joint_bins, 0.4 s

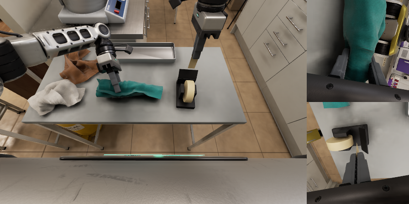R joints 96 35 -95 95 104 -93 -30, 428 -134 967, -18 0 -98, 98 0 -18, 1. L joints 70 27 -93 61 127 -105 -46, 374 131 847, -79 -31 -53, -56 0 83, 34. Torso joints 398. Base. Head 0 62. Camera 104 0 1252, 47 0 -88, 0 -100 0

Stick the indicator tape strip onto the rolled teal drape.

128 126 129 129 129 128 131 6 128 128 128 128 128 128 128 72 128 128 128 128 128 128
